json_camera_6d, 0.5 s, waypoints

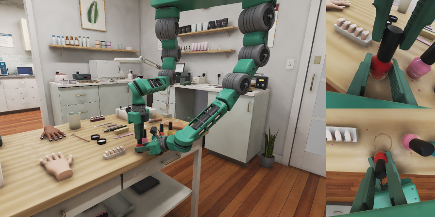R -113 144 856, -1 97 24, 47 -21 86, 21. L -126 194 873, -88 22 42, 38 -22 90, 33. Base. Camera 1174, 1 -97 -24
{"right": {"position": [-0.113, 0.144, 0.856], "rotation": [-0.881, -0.120, 0.458, 0.473, -0.208, 0.856], "gripper": 0.021}, "left": {"position": [-0.126, 0.194, 0.873], "rotation": [-0.289, -0.951, -0.108, 0.378, -0.217, 0.900], "gripper": 0.033}, "base": [0.000, 0.000, 0.000]}

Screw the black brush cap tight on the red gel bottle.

{"right": {"position": [-0.113, 0.144, 0.856], "rotation": [-0.668, -0.186, 0.721, 0.744, -0.150, 0.651], "gripper": 0.016}, "left": {"position": [-0.125, 0.194, 0.873], "rotation": [-0.290, -0.951, -0.109, 0.374, -0.217, 0.902], "gripper": 0.023}, "base": [0.000, 0.000, 0.000]}
